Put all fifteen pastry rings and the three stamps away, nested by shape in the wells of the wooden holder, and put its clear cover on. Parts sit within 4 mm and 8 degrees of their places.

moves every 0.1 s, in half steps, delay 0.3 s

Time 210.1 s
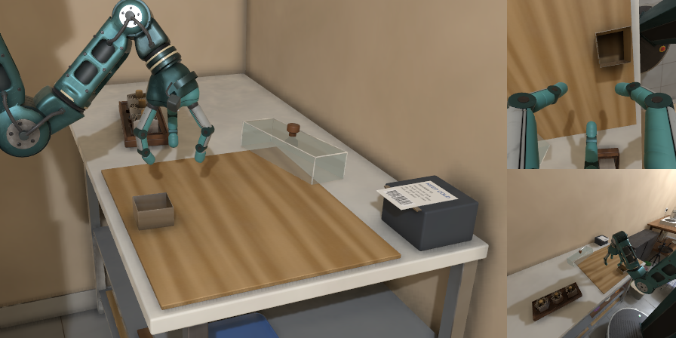C524 R466608512500600500408500538083t500450653i543525652m457525653e404592499

R480534446497526499500
R486536466498518501500
R494524485500510500500
R497512495
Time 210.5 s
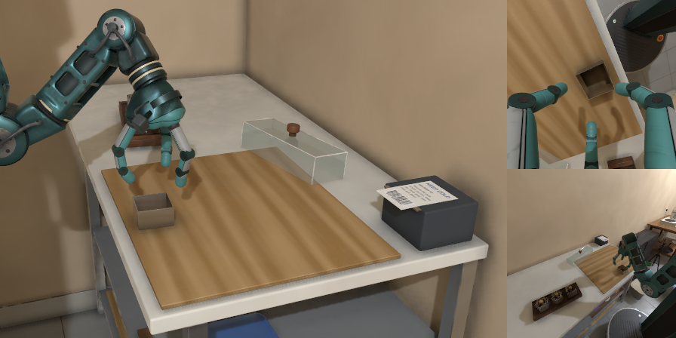C524 R462611495500600500420500560083t500450653i543525652m457525653e398594493

hold
hold
hold
R498520501498500501500
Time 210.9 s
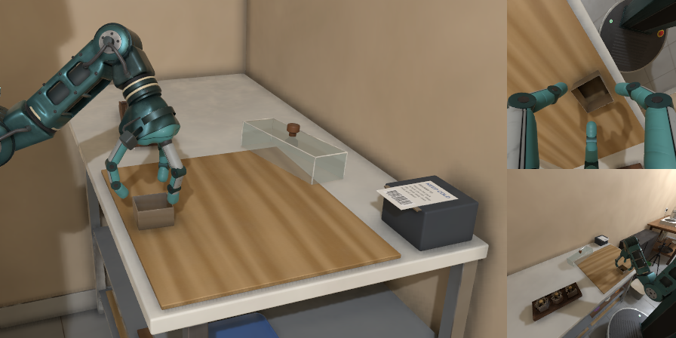C524 R460616492500600501424500565083t500450653i543525652m457525653e393595492

R498538504
R497546502
R498538501499500498500
R500524500
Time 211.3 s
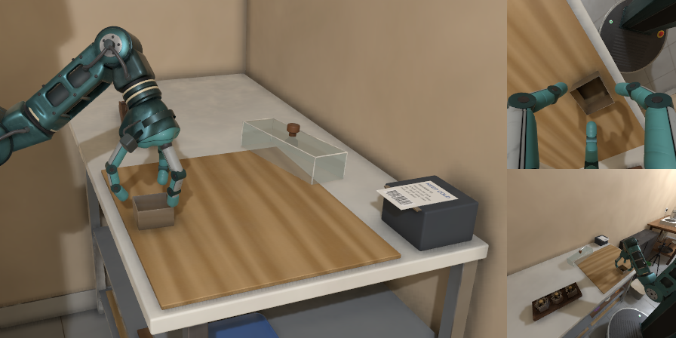C524 R460619492499600500424500565083t500450653i543525652m457525653e392595492

hold
R500500500
hold
Rt500503500i498499501m502499500
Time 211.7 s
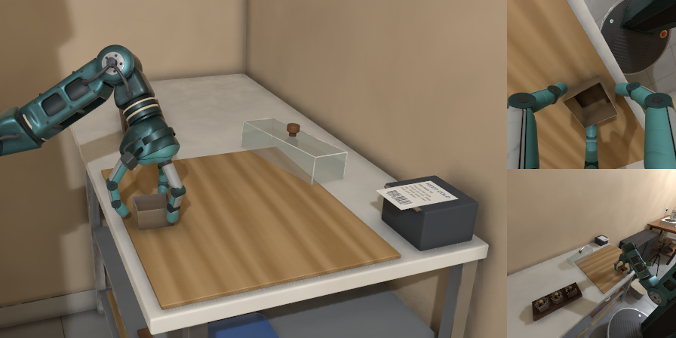C524 R460625493500600499424501565083t500450653i543525652m457525653e388595491

Rt500509500i493496501m507496500
R500500500t500512500i490494500m510494500
Rt500503499i495497499m505497499
Rt500505499i492495498m509495498
hold
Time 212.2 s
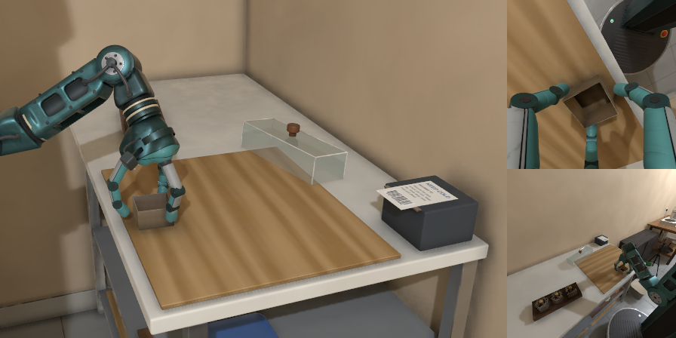C524 R460625493500600499424501565075t500455653i539523653m460523653e388595491

Rt500509499i493496499m509495499
Ri495497499
hold
Rm509494498
hold
R500498500
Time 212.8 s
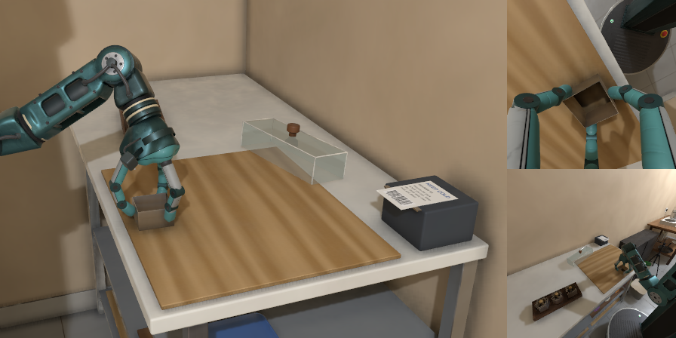C524 R460625493500600499424501565066t500457653i533519652m463521653e388595491

R500494500
R500482500
R500468500
R500452500
R500446500
R500452500
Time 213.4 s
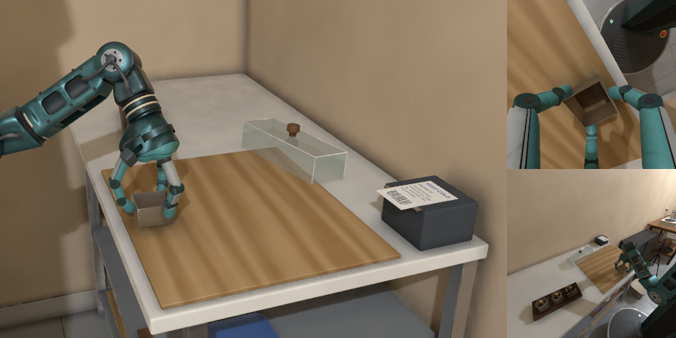C524 R460623493500600499424501565066t500457653i533519652m463521653e388595491

R500466500
R500482500i496496499m508494498
Ri496496499m508494498
Ri496496499m508493498
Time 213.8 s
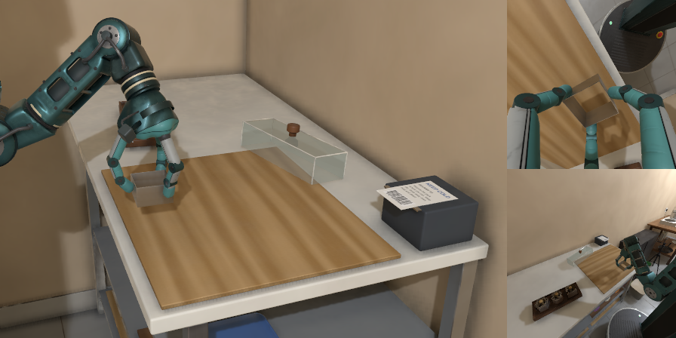C524 R460613493500600499424501565066t500457653i533519652m463521653e394594492

Ri496496499m508493498
R502496503500498500500i496496499m508493498
R507482514500492500500i496496499m508493498
R514468531500484500500i496496499m508493498
R521466556500474500500i496496499m508493498
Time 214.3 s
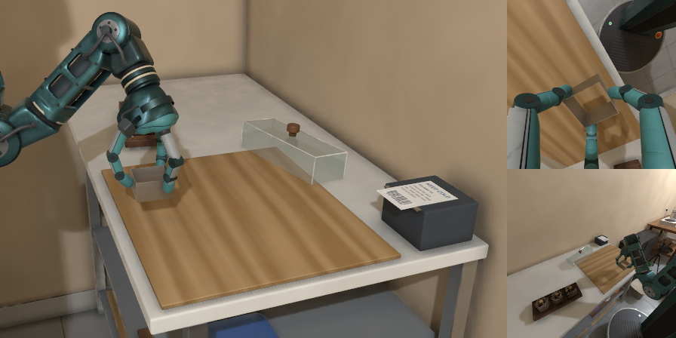C524 R460612493500600499424501565066t500457653i533519652m463521653e395594492

R525472575500466500500i496496499m508493498
R523484586501462502500i496496499m508493498
R519494591501462502500i496496499m508493498
R513498593502462499500i496496499m508493498
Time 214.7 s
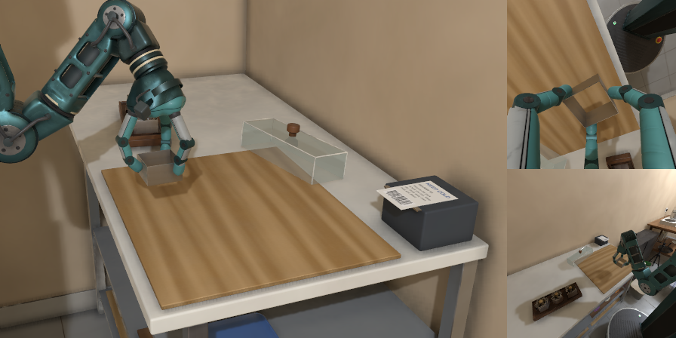C524 R463606501500600499416501553066t500457653i533519652m463521653e401593495

R510498595502460499500i497496499m508493498
R504500597502462499500i497496499m508493498
R498500599503462501500i497496499m508493498
R491500599503462501500i497496499m508493498
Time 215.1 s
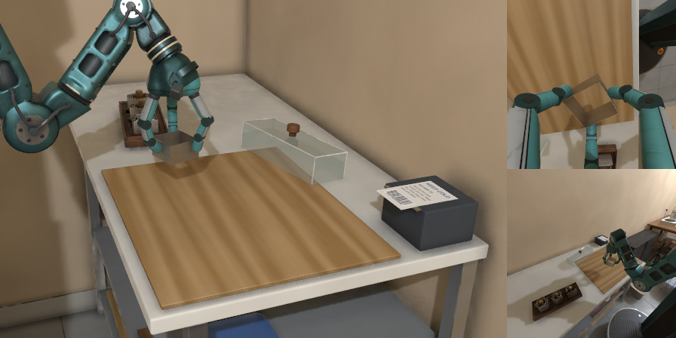C524 R467604520500600499404500528066t500457653i533519652m463521653e406591501

R488500598502462499500i497496499m507493498
R479500597502462499500i497496499m507493498
R475498598500462500500i497496499m507493498
R468498598501462502500i497496499m507493498
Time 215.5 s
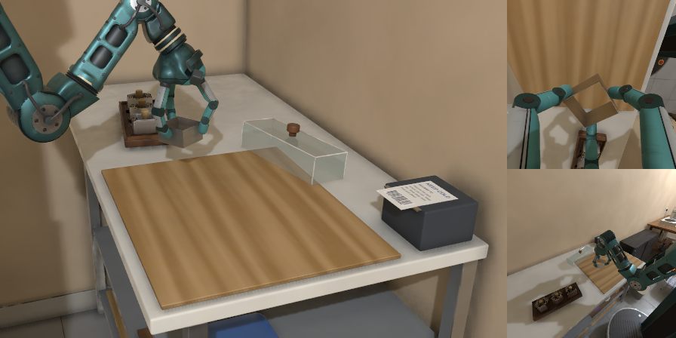C524 R466605540500600499400500501066t500457653i533519652m463521653e409589508

R462500597503460501500i497496499m507492498
R457500593503462501500i497496499m507492498
R453500591502462499500i497496499m507492498
R447498592503462501500i497495499m507492498
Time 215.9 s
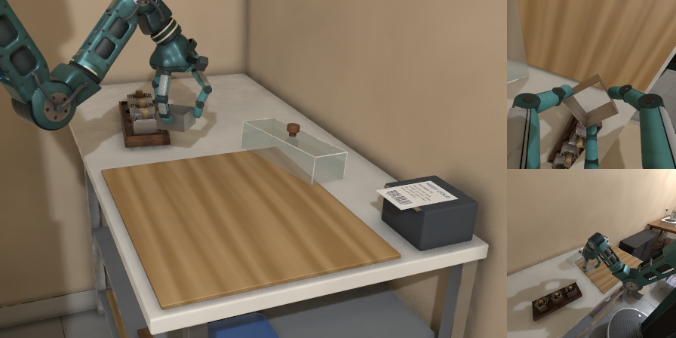C524 R461605561500600499404500473066t500457653i533519652m463521652e409587516

R442500589501462502500i497495499m507492498
R440498583501464502500i497495499m507492498
R439502574500466500500i497495499m507492498
R452506557502474499500i497495499m507492498
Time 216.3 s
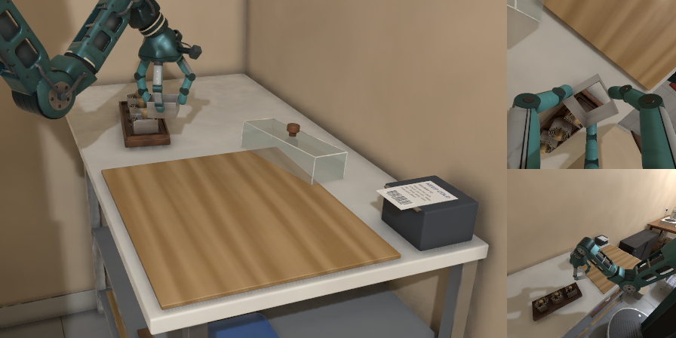C524 R450605580500600500415500448066t500457653i533519652m463521652e406585524

R466510536503482501500i497495499m507492498
R484508516503490501500i497495499m507492498
R496504505i498495499m507492498
Ri498495499m507492498
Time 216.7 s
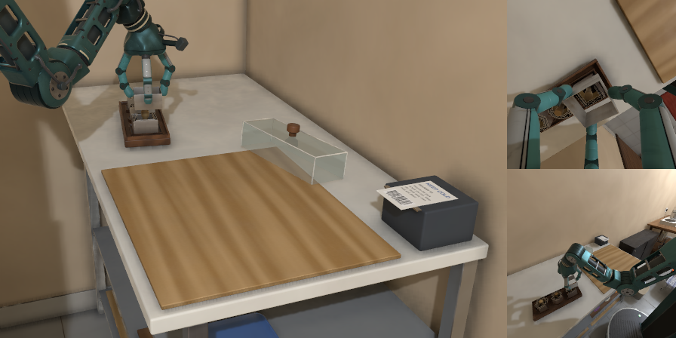C524 R439606594501600499428500431066t500457653i533519652m463521652e403582531

R500500500i498495499m507492498
Ri498495499m507492498
Ri498495499m507492498
Ri498495499m507492498
Ri498495499m507492498
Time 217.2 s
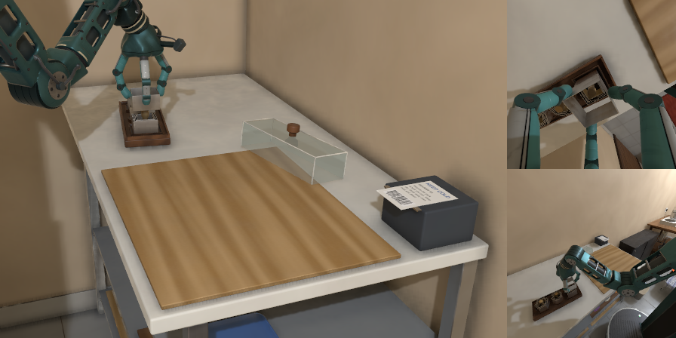C524 R438607596500600500430500428066t500457653i533519652m463521652e402582531

Ri498495499m506492498
Ri498495499m506492498
R499508498i498495499m506492498
R496522498500502500500i498495499m506492498
R495534496i498495499m506492498
R496538498i498495499m506492498
R500538500i499496499m507492498
R500538500i500497500m507491499
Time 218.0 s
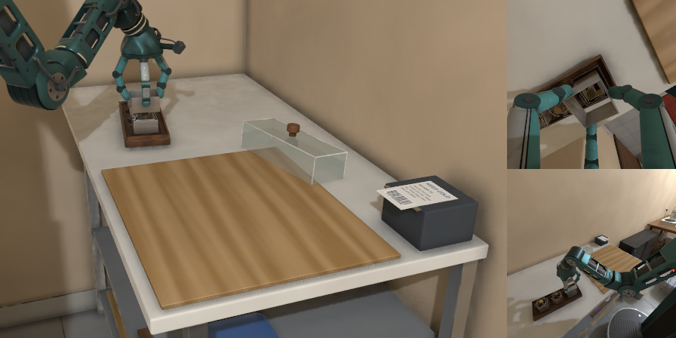C524 R438609595500600500430500429066t500457653i533519652m463521652e402583530

R500536500i501497500m507491498
R500534500i501497500m507491498
R500526500i501497500m507491498
R498516501i501497500m507491498
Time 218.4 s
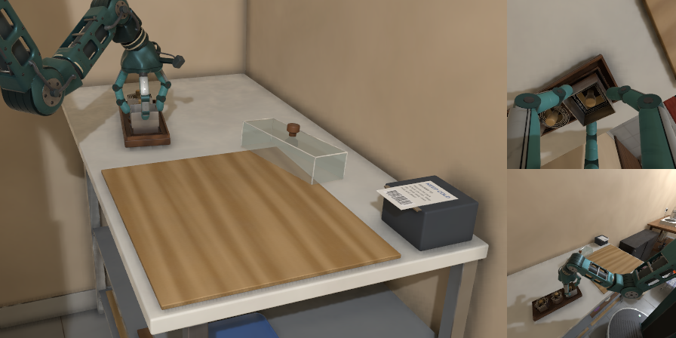C524 R438617595500600500429500429064t500458653i530518651m463522652e400585527

R498510501i501497500m507491499
Ri501497500m507492499
Ri501497500m507492499
Ri501497500m507491499
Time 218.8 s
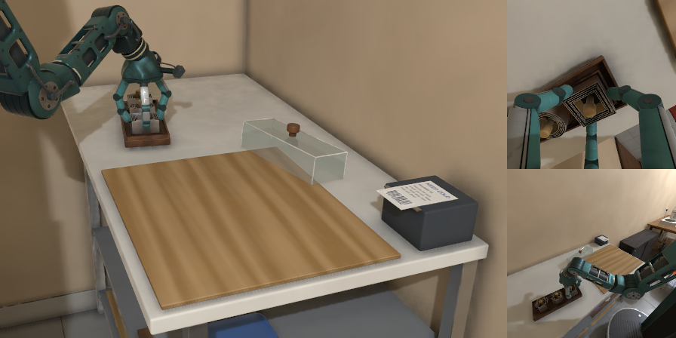C524 R438621595501600501429501429064t500458652i531518651m463521652e400586525

Ri501497500m507491499
R498508501498500501500t500503499i500498500m504496499
Rt500501500i499500500m501500500
Rt500499500i501501500m499500500
R498504501t500499500i502501500m499501500
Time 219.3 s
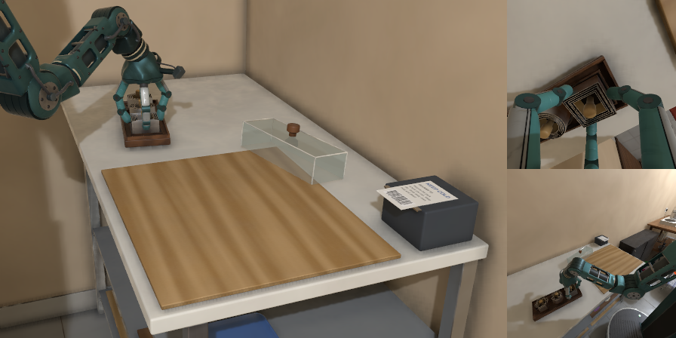C524 R438622595501600501429501429064t500458652i531518651m463522652e400586525

R498500501t500498500i502501500m498501500
Rt500497500i503502500m497501500
R500484500t500494500i509505500m494503500
R500466500i509505501m496502500
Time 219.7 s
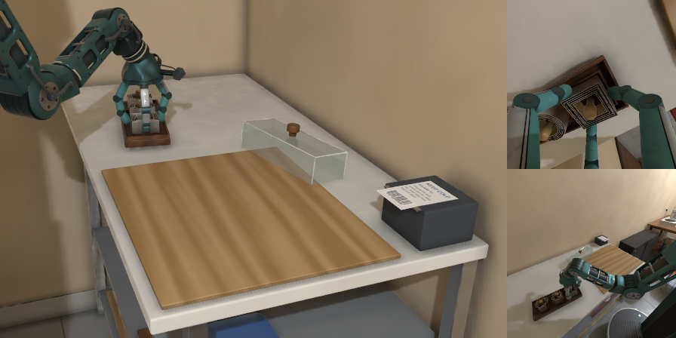C524 R438623595500600500429500429067t500456653i532519651m461522652e400586525

R500452500t500497500m498501500
R500450500
R500460500t500501500i502501500
R500478500
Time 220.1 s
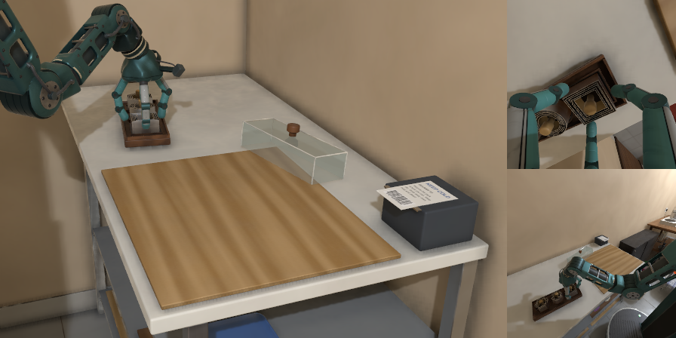C524 R437619595500600500429500429079t500451653i539522652m457525652e400585526

hold
R500498500
hold
hold
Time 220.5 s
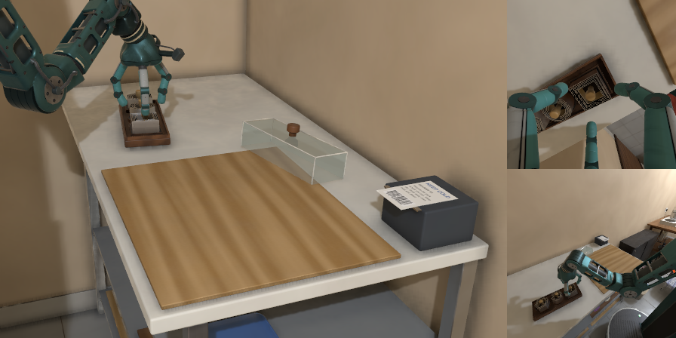C524 R437611595500600500429500429082t500451653i542524652m457525652e401584529

R517484500500504500500t500506500i495497500m505497500
R540468502500508500500t500511500i490494500m510494500
R572468499500512500500t500512500i490494500m510494500
R597480496500516500500t500512500i490494500m510494500
R611490491501518497500t500512500i490494500m510494500
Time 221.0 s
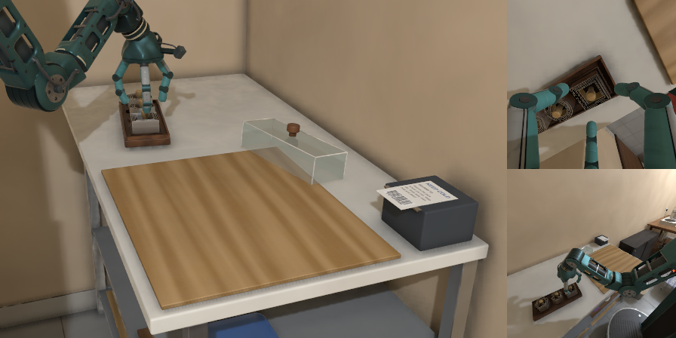C524 R440609595500600500428500430077t500454653i541524652m459524652e402583529

R613496485501518497500t500505500i491495500m509495500
R612498479501518497500t500505500i496498500m504498500
R611498474501518497500t500501500
R609500468502518496500t500505499i496498499m504498499
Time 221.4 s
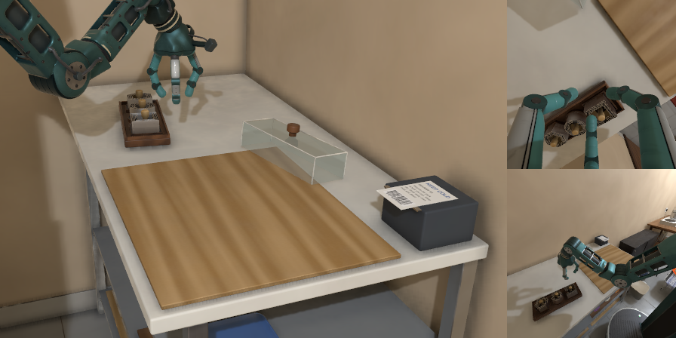C524 R460605594501600500421501439048t500469653i528516652m471517652e411578533

R607500465502518496500t500502500i498499500m502499500
R606500460501518497500t500503499i497498499m503498499
R605498454501516497500t500506498i493496498m506496498
R603500448501516497500t500499500i500500501m500500501
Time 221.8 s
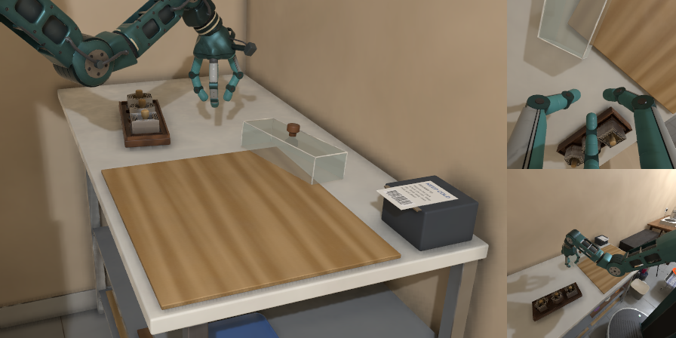C524 R483605588502600501414502450040t500473652i524514652m475514652e423572534

R599500446501516497500i502501501m499501501
R593500445499516496500
R586498445499516496500
R567500453501512497500
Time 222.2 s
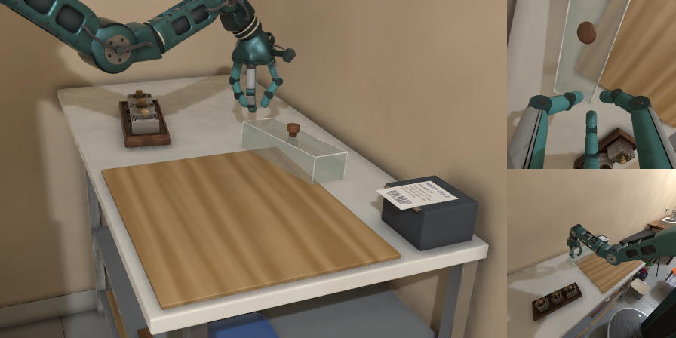C524 R504605578502600500408502461033t500475651i521512652m479512652e435564532

R548500464501510497500
R525502480
R510502493
hold
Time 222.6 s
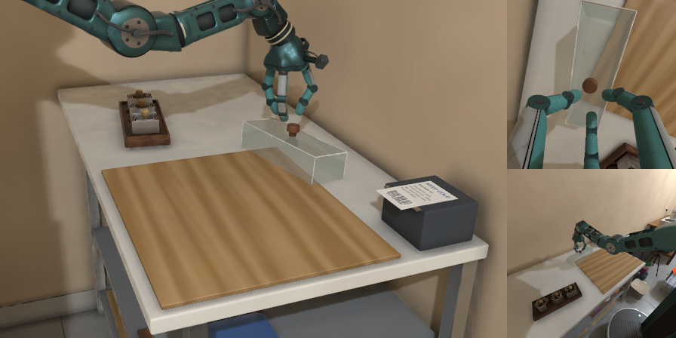C524 R520605568504600500405503470038t500473652i524514653m477513652e445556528

R500500500500500500500
hold
hold
hold
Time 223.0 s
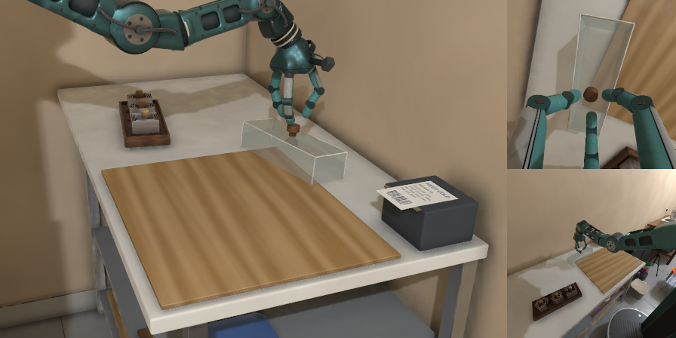C524 R523606566505600500404504471038t500473652i524514653m477513652e447554527

R501516502
R501532502501500502500
R501538502
R503532501
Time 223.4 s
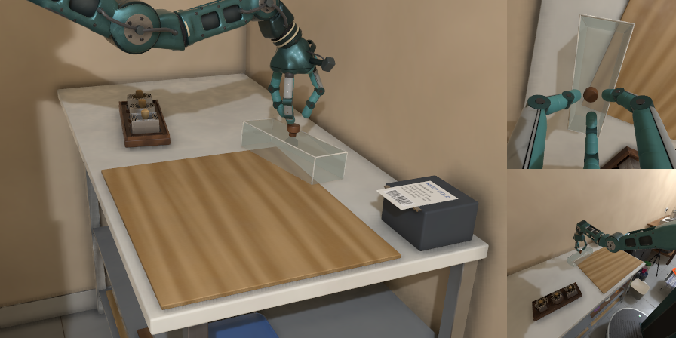C524 R523606566505600500404504471038t500473652i524514653m477513652e447554527

R500520500
hold
hold
hold
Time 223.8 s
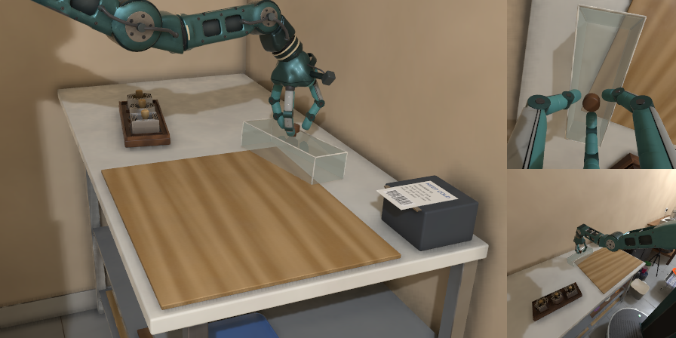C524 R523613566503600500404503471038t500473652i524514653m477513652e447553527

Rt500502500i497499500m502499500
Rt500504500i496497500m504498500
Rt500504500
Rt500504500i495497500m504498500
Rt500504500i495497500m504498500
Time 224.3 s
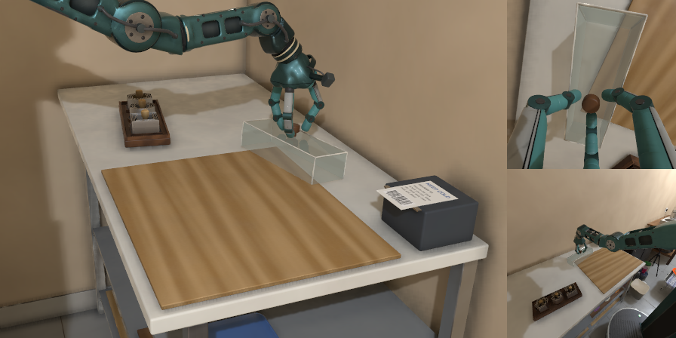C524 R523613566504600500404504471036t500473652i523513653m477513652e447553527

Rt500504500m504498500
Rt500504500m504498500
Rt500502499i496498498m503498498
Rt500508496i488493493m511494494
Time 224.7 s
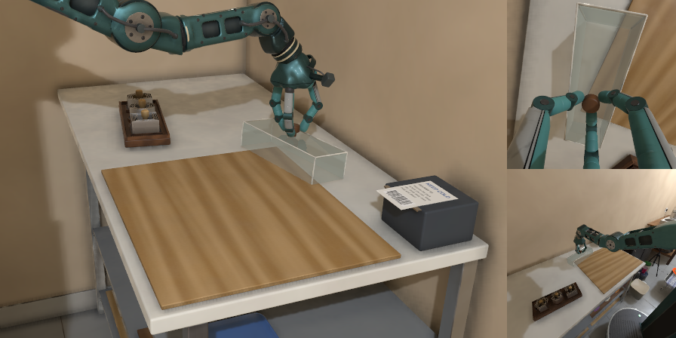C524 R523613566504600500404504471026t500478652i518510653m482511653e447553527

Rt500511495i484491491m515492492
Rt500511495
hold
Ri486492493
R501496502
R501492502
R500474500
R499452498
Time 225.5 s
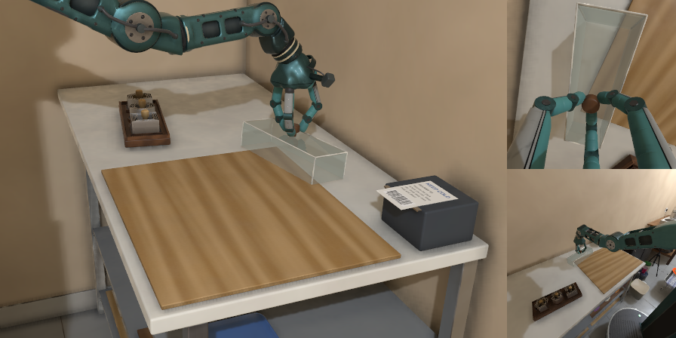C524 R523613566504600500404504471022t500480652i516509652m483510652e447553527

R500428500
R500418500t500511495i485491492m514492492
R500428500t500512494i483490490m516491491
R497450499t500514493i481489489m518489489
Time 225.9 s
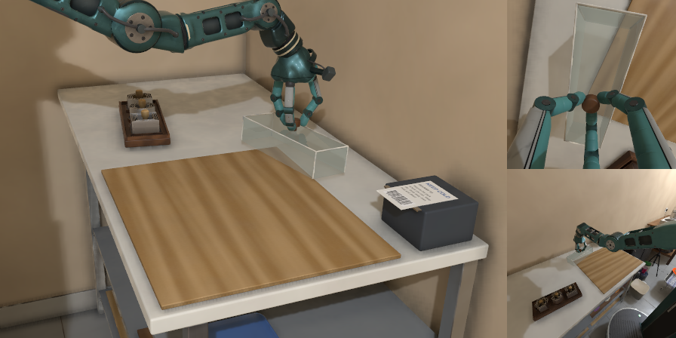C524 R523609566504600500404504471022t500480652i516509652m483510652e447553527

R500472500t500515493i480488488m519489489
hold
hold
hold
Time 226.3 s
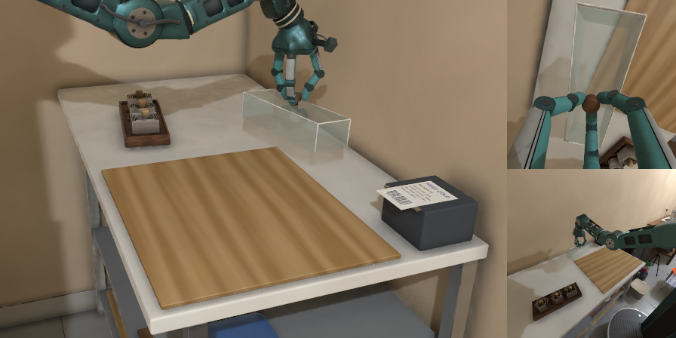C524 R523595566504600500404504471022t500481651i516509652m483510652e448551528

R484490516500502500500
R468484534500504500500
R445486555502508499500
R433492566501510497500
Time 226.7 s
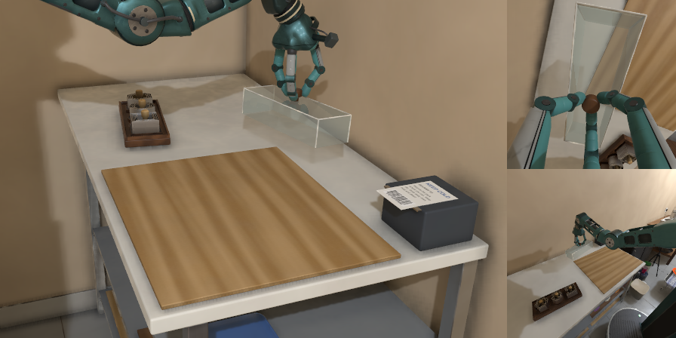C524 R523594566504600500404504471022t500481652i516509652m483510652e449550528

R424496570501510497500
R420498567502510499500
R420500563502510499500
R418500561502510499500
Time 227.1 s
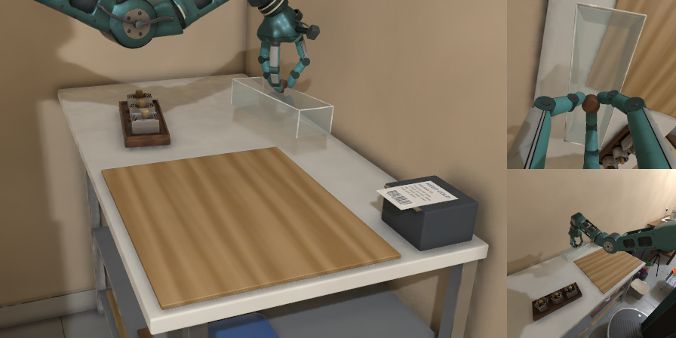C524 R514592576505600501403505476022t500481652i516509652m483510652e443553534

R416498558501508497500
R412498556501508497500
R410498553501510497500
R408498549502510499500
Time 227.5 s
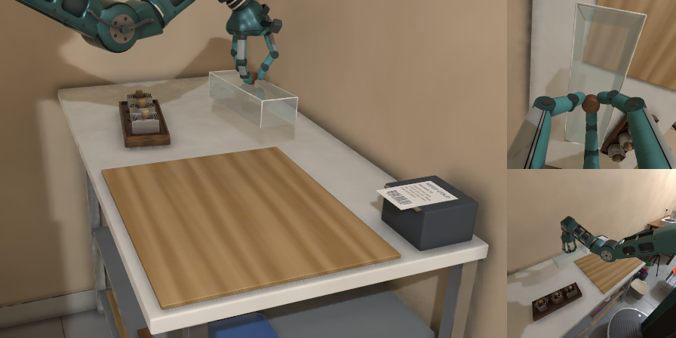C524 R497592590506600502402507483022t500481652i516509652m483510652e433557541

R407500545502510499500
R408498542502510499500
R405498539501510497500
R403498536501510497500
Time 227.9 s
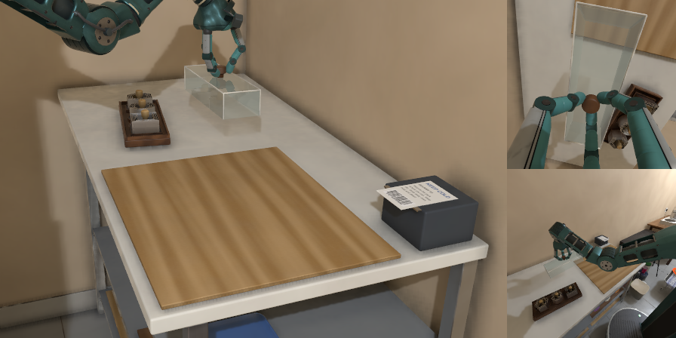C524 R479592601509600502401509490022t500481652i516509652m483510652e422560547

R401500529501510497500
R402498527502510499500
R402498524502510499500
R407500520501510497500
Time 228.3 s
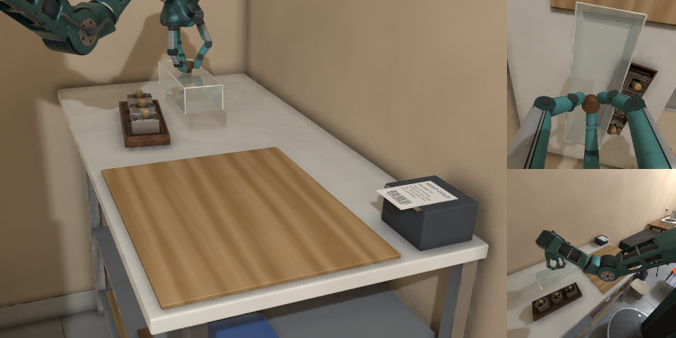C524 R459592609511599502401511497022t500481652i516509652m483510652e411562552

R426504512501508497500
R449508506
R475508503500502500500
hold
